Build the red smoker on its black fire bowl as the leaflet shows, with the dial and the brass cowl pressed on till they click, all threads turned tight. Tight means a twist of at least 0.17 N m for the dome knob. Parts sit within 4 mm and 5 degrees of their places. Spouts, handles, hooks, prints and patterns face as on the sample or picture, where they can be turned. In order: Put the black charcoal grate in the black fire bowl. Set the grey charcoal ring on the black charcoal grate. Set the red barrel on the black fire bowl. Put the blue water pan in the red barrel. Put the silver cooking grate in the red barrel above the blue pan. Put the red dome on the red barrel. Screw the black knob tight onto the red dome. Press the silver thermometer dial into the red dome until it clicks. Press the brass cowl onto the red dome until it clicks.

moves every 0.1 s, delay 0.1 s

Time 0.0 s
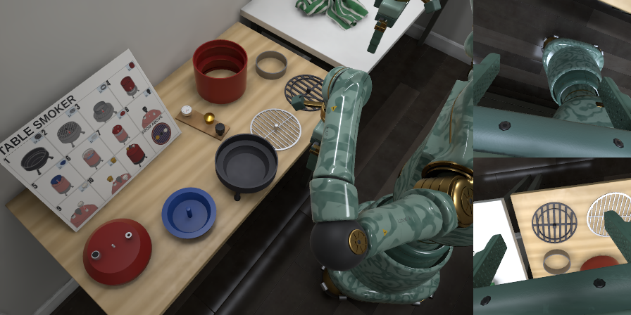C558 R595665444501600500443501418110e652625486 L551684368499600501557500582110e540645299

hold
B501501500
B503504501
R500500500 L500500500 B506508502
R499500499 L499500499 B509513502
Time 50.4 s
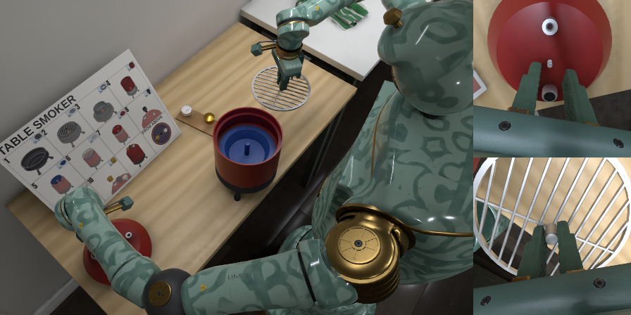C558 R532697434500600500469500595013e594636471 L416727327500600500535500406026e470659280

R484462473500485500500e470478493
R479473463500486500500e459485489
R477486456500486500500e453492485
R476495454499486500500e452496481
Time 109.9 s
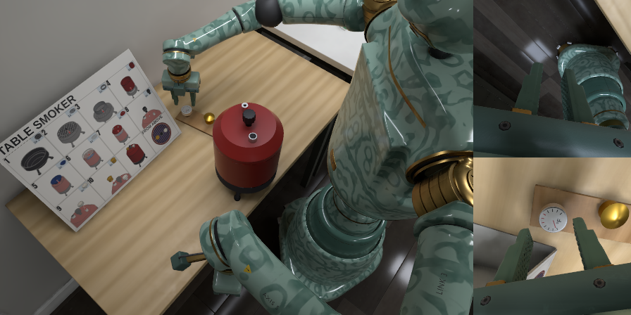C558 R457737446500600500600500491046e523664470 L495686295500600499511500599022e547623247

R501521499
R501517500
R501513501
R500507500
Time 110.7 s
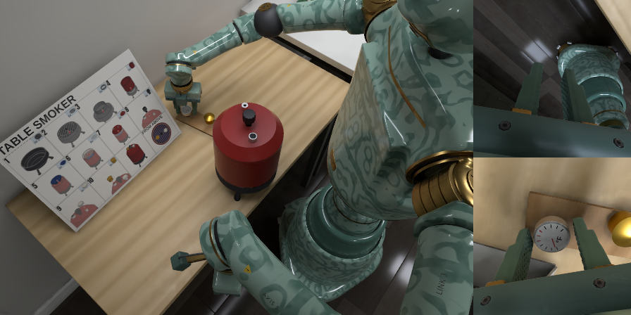C558 R457746446500600500600500491046e523668466 L495686295500600500511500599022e547623247

R500500500500500500464
hold
hold
hold
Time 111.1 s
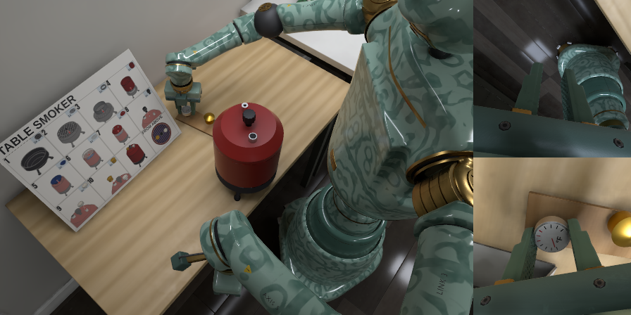C558 R457746446500600500600500491035e523668466 L495686295500600500511500599022e547623247

R500491501
R501481501
R503471500500498500500
R507463499500495500500
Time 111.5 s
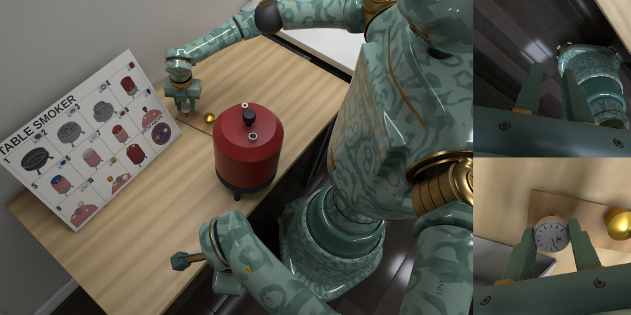C558 R458739446500600500600500492035e523664470 L495686295500600500511500599022e547623247

R514457496500492500500
R520454492500491499500
R524453487500490499500
R525455482500489499500
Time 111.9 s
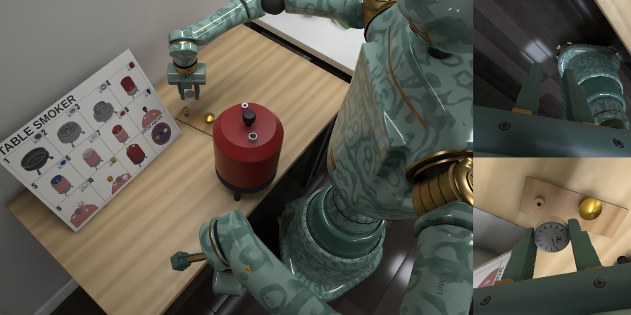C558 R465720443499600500600501505035e526655480 L495686295500600500510500599022e547623247

R525456479500489499500
R524457477500489499500
R524459475499489499500
R525460472499489499500
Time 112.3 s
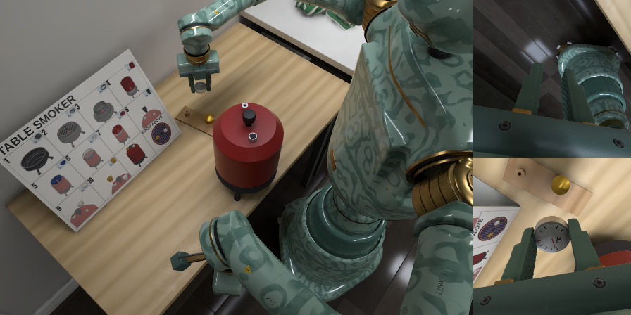C558 R475702433499600500598501521035e527646484 L495686295500600500510500599022e547623247

R526461471500489499500
R526462470500489499500
R526464468500489500500
R527466466500489500500
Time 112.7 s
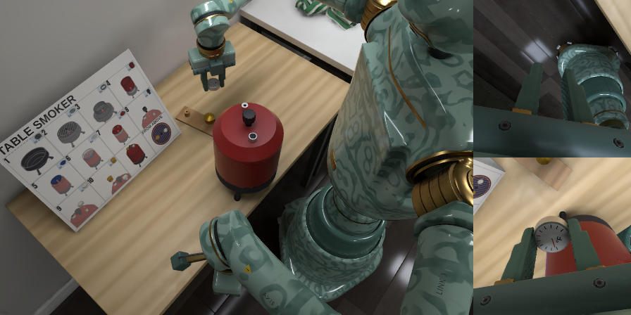C558 R485688422500600500594500535035e525640482 L495686295500600499511500599022e547623247

R528468465500489499500
R529470465500489499500
R530475464499489499500
R529480466499490500500
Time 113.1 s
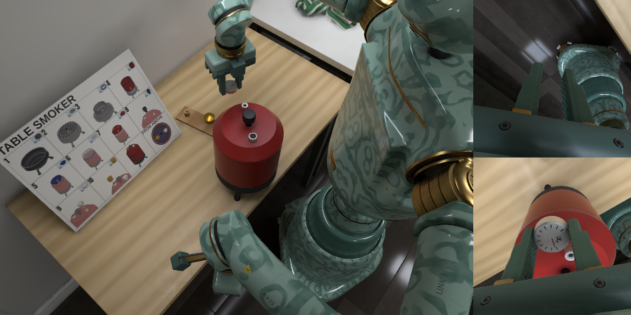C558 R498674405500600500586500551035e519631473 L495686295500600499511501599022e547623247

R523486474500493500500
R515492484500496499500
R507497492499498499500
R502499498
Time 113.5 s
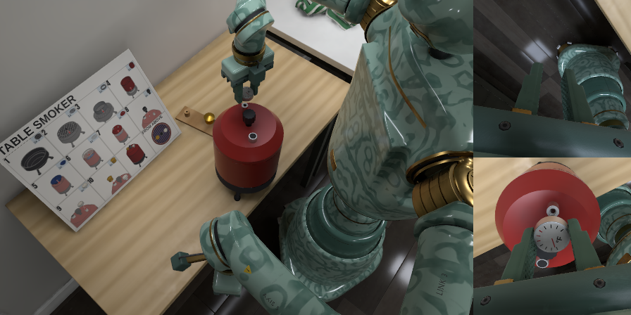C558 R505670397500600500582500557035e516629467 L495686295500600500511500599022e547623247

hold
hold
R500505502501499500500
R499511505
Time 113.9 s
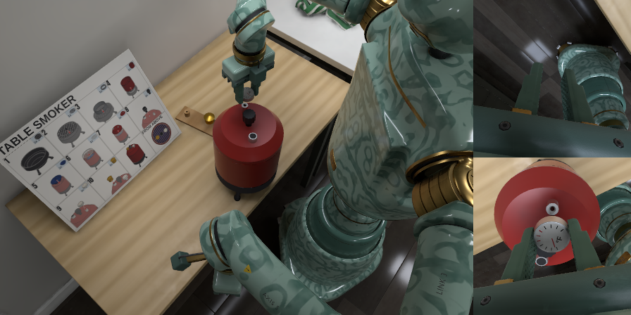C558 R505670397500600500582500558035e516629467 L495686295500600500511500599022e547623247

R498511506
R499509505500499500500
R500509502
R500510500
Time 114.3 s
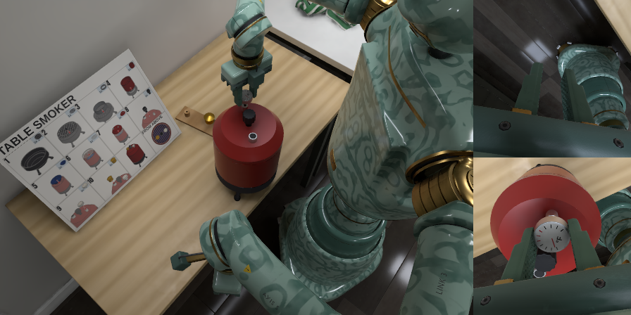C558 R504675399500600501581499559035e517632469 L495686295500600500511500599022e547623247

R500510500
R500509500
R501505500
hold
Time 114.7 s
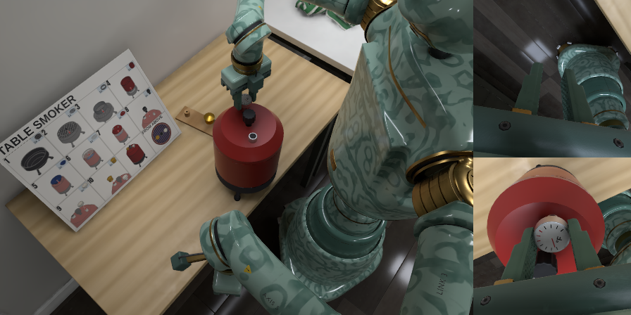C558 R504678399500600501581500559035e517634469 L495686295500600500510500599022e547623247

hold
R501507501
R501510501
R500513501
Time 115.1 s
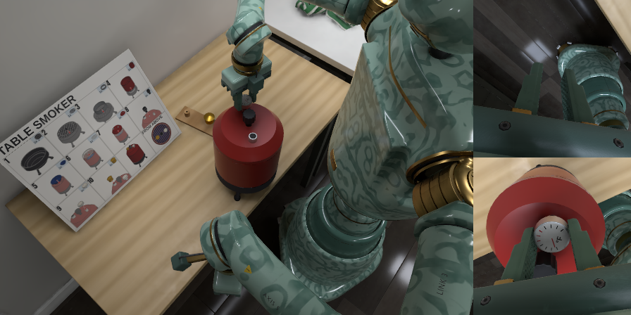C558 R504679399500600500581500559035e517635470 L495686295500600500510500599022e547623247

R500514501
R500517501
R500519501
R500519501
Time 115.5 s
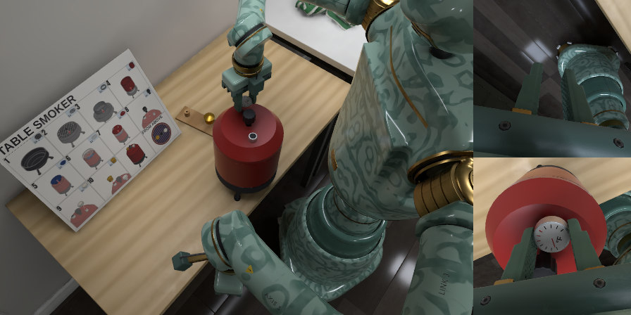C558 R504680399499600500581500559035e517636470 L495686295500600500511500599022e547623247

hold
hold
R500510501
R500505501
R500501501
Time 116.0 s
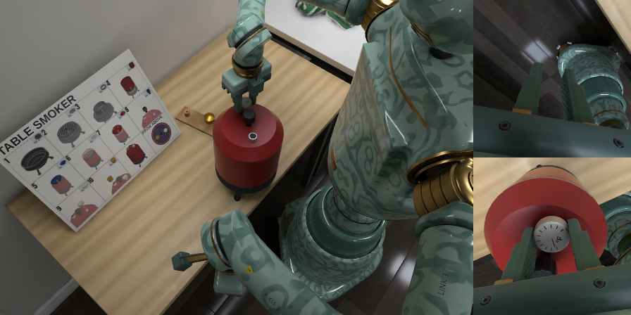C558 R504681399500600500581500559035e517636470 L495686295500600500511500599022e547623247

R500498501
R501497500
hold
R501498500
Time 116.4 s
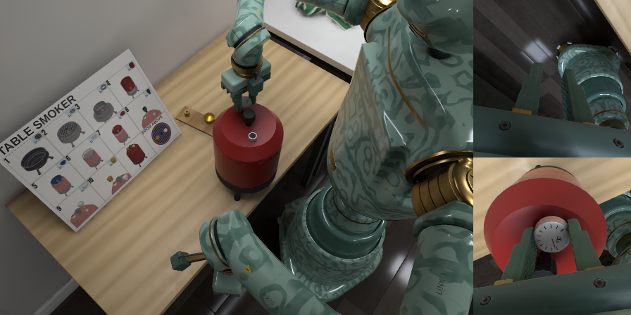C558 R504680399500600501581499559035e517635469 L495686295500600499511500599022e547623247

hold
hold
R500500500
R500501500500500500510
R501500500500500500509
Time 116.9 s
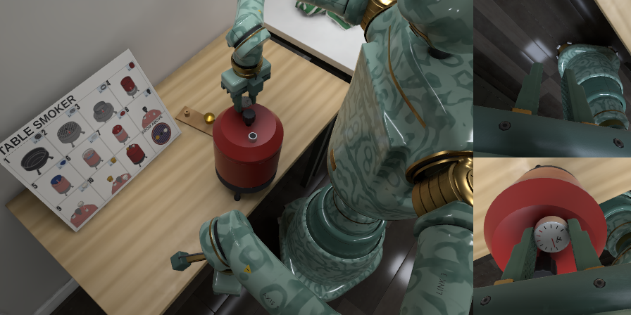C558 R504681399500600501581499559040e517635470 L495686295500600500510500599022e548623247

R501498500
R501488500
R500477501
R495467507
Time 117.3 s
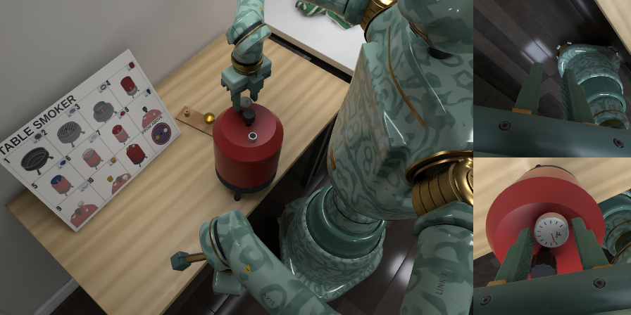C558 R504676399500600501581499559044e517632469 L495686295500600500510500599022e547623247

R489465516
R481481528500501500503
R475504537
R475524537
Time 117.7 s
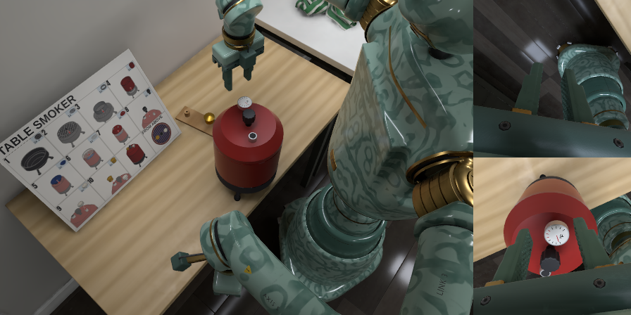C558 R498667408500600500581500558047e520626474 L495686295500600500511500599022e547623247

R478536532
R481544527
R484547523
R486549521500501501500
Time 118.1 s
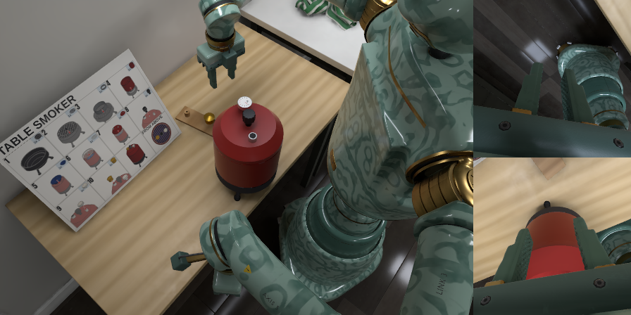C558 R488686422501600500581499558047e526636484 L495686295500600500511500599022e548623247

R487550519
R487550518
R488550516
R488551516
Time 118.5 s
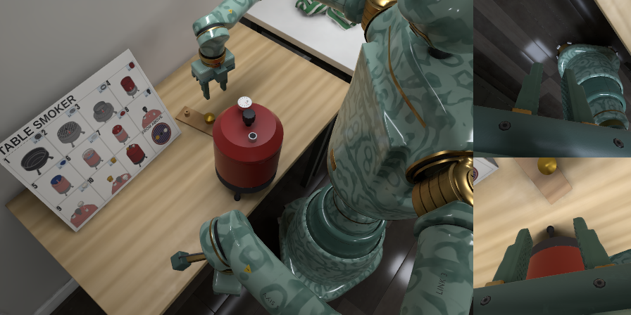C558 R483707430501600500582499558047e529646486 L495686295500600500510500599022e548623247

R488551516
R488549516500501501500
R489545515
R492534512
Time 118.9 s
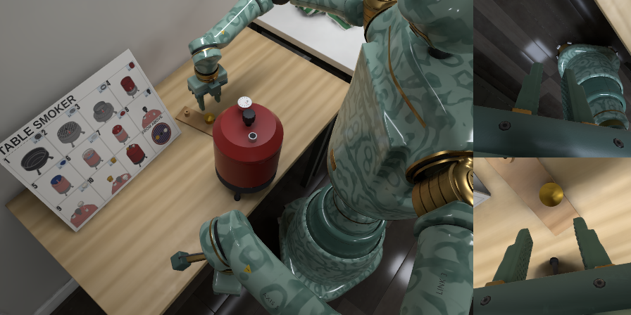C558 R478726437501600500582499557047e530654485 L495686295500600500511500599022e548623247

R494522507
R497510502
hold
hold
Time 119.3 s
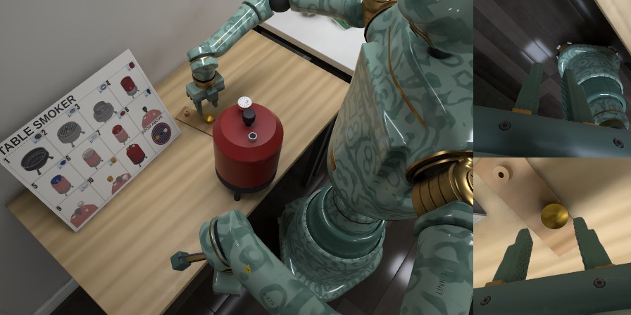C558 R476735440500600500582500557047e530659483 L495686295500600500511500599022e547623247

hold
R502508501
R503518501
R503523500
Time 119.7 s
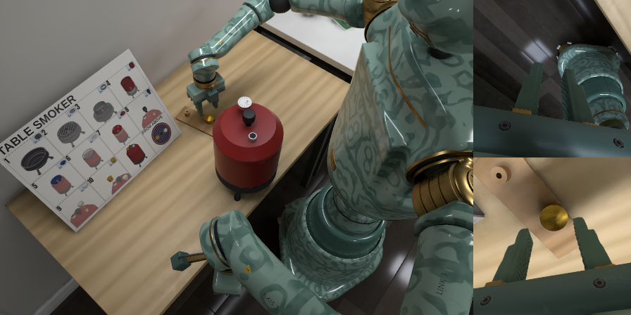C558 R477739440500600500582500557047e531661482 L495686295500600500511500599022e547623247

R502523500
R501520500
R500515500
R500508500
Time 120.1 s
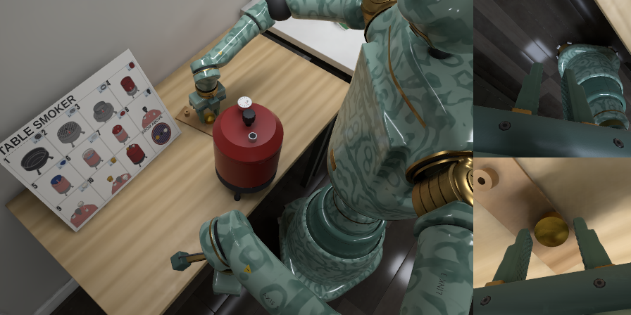C558 R477747440500600500582500557047e531665481 L495686295500600500511500599022e547623247

hold
hold
R501500500500500500460
R500500500500500500460
R500500500500500500460
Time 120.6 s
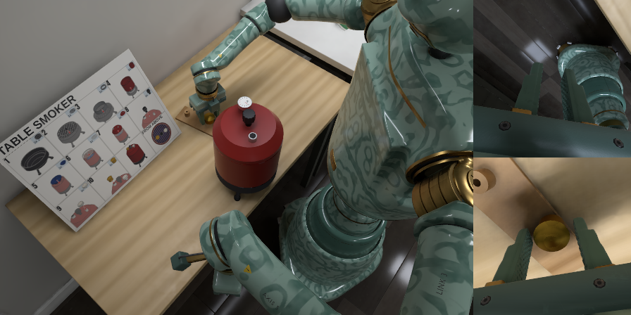C558 R477748440500600500582500557036e531666480 L495686295500600500511500599022e547623247

R500499500500500500490
R501499500500500500490
R501499500500500500490
hold
R500500500
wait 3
R500490500
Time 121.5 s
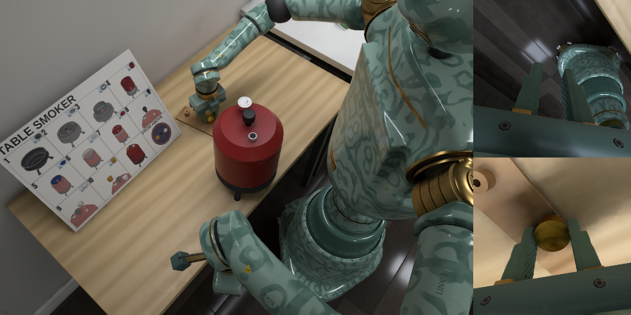C558 R477748440500600500582500557035e531666480 L495686295500600500511500599022e547623247

R500479500
R501468499
R502460497
R503453491
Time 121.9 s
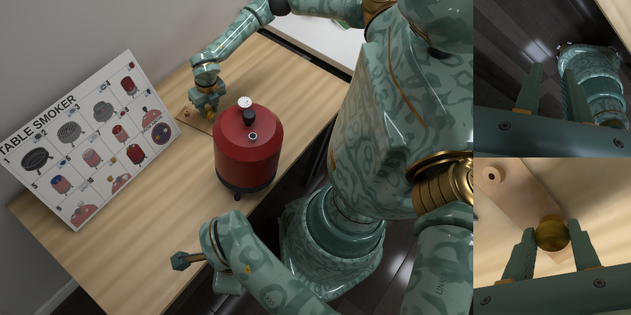C558 R477736439500600500582500557035e531660483 L495686295500600500510500599022e547623247

R504449484
R506447480
R507447479
R509448478
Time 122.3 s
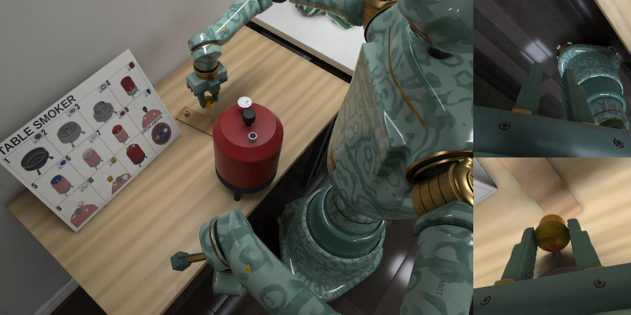C558 R479716433499600500582500557035e529652484 L495686295500600500510500599022e547623247

R510449476
R510449474
R511450473
R513452472
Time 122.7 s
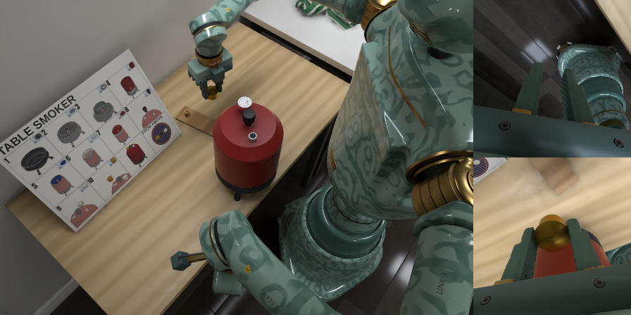C558 R483692421500600500582500557035e524639481 L495686295500600499511501599022e547623247

R515454471
R516456468
R518459466
R520465462
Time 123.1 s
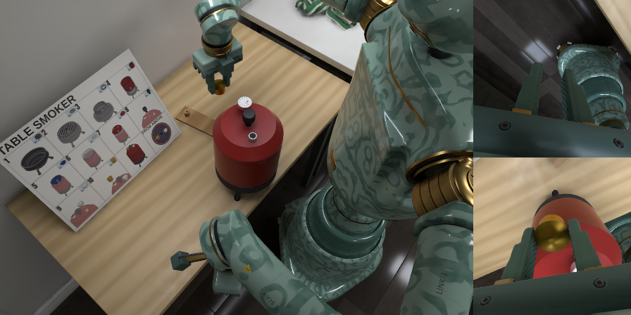C558 R490672407500600501582500557035e519629472 L495686295500600499511501599022e547623247

R523470459
R526480456
R528490454
R529503455
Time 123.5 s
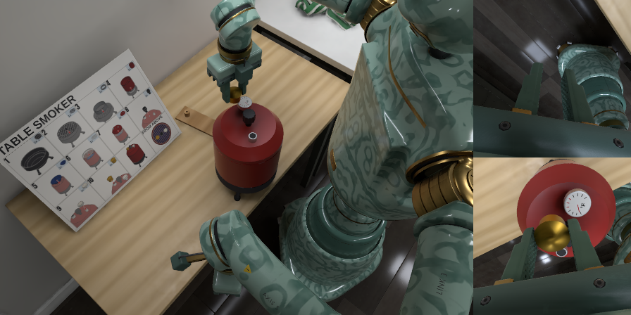C558 R499664391500600501582500557035e514624462 L495686295500600499511501599022e547623247

R527512459
R521514470
R513511482
R506506492
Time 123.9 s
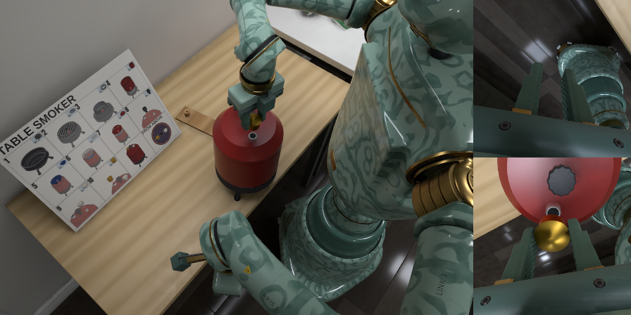C558 R509668375500600501582500557035e510628445 L495686295500600500511500599022e547623247

hold
hold
hold
R499507503
R498515505e500514507
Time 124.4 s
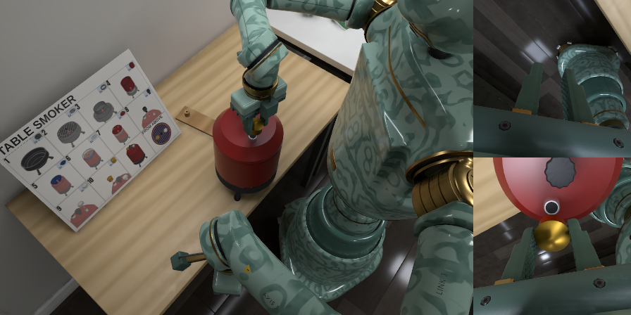C558 R509669374500600500582500557035e510629445 L495686295500600500511500599022e547623247

R498517506e500516507
R498515505
R499512503500500499500
R500510501
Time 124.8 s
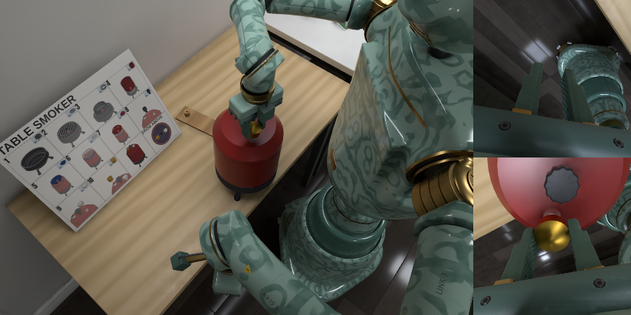C558 R508676376500600500582500557035e510635447 L495686295500600500510500599022e547623247

R500509500
R500508500
R501504500
R501501500
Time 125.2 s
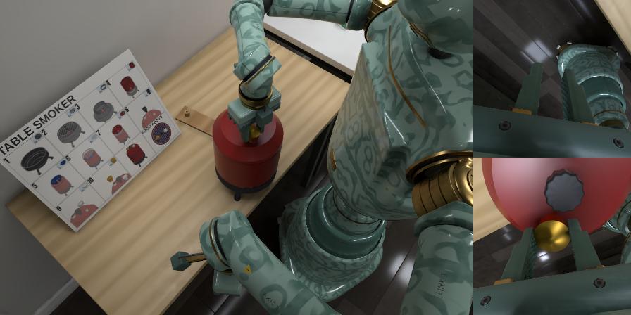C558 R508680376501600500582499557035e510637448 L495686295500600500510500599022e547623247

hold
hold
R501503500
R501507500
R500509500
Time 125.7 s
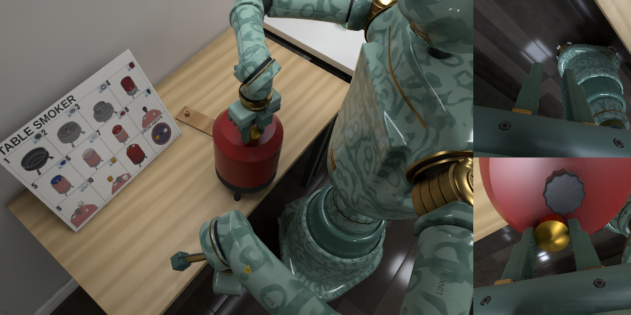C558 R509682376501600500582499557035e510638448 L495686295500600500511500599022e547623247

R500509500
R500512501
R500515501
R500516501
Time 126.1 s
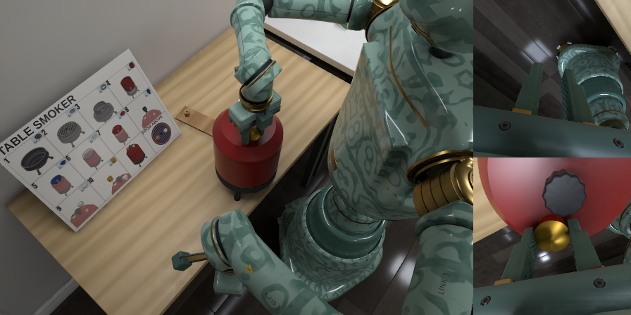C558 R508682376500600500582500557035e510638448 L495686295500600500510500599022e547623247

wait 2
R500511501
R500505501
R500501501
R500498501
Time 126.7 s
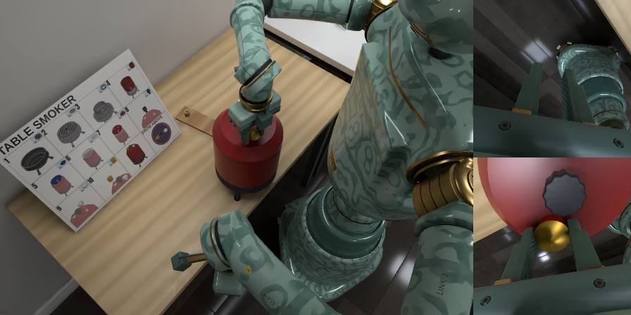C558 R508682376500600500582500557035e510638448 L495686295500600500511500599022e547623247

R501497500
R501497500500500500500
hold
hold
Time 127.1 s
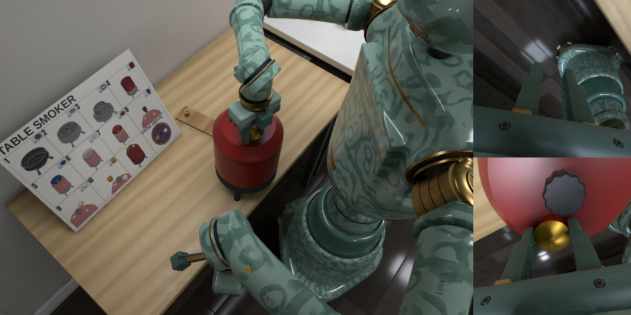C558 R508682376501600500582500557035e510638448 L495686295500600500511500599022e547623247

R500499500
R500500501500500500510
R501500501500500500509
R501500500
hold
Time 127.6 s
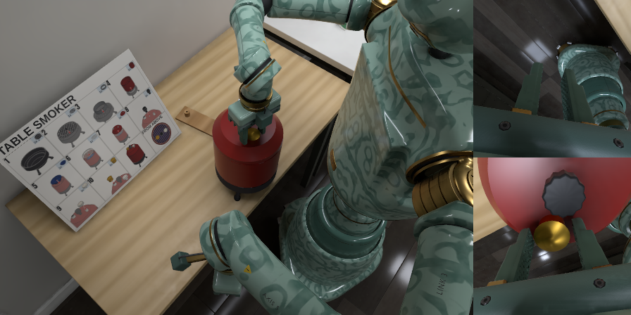C558 R508682376501600499582500557044e510638448 L495686295500600500510500599022e547623247

R500498500
R500488500
R501476501
R501464506
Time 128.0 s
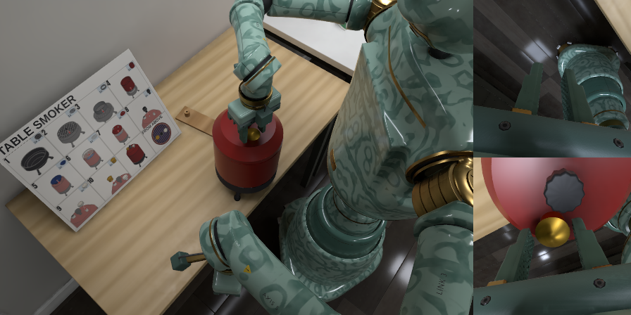C558 R508677376501600500582500557044e510635448 L495686295500600500511500599022e547623247

R501459514
R501464529
R501476544
R501487553501500501500
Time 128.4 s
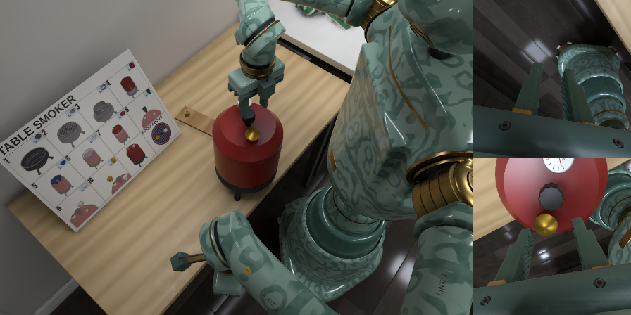C558 R509663385500600499582500557044e512626453 L495686295500600500511500599022e547623247

R502495556
R502500556
R502503556
R501504555
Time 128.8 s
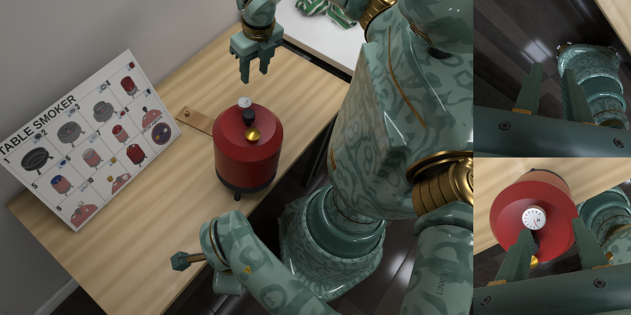C558 R509661409500600500582501557044e521624475 L495686295500600500511500599022e548623247

R501504552
R501503540
R501502525
R501501512
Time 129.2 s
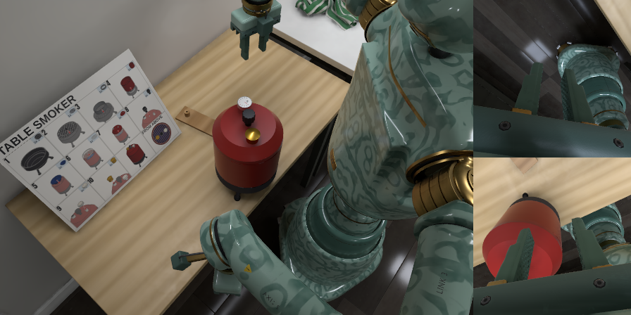C558 R510662429500600500582500557044e537626494 L495686295500600500510500599022e548623247

hold
hold
hold
hold
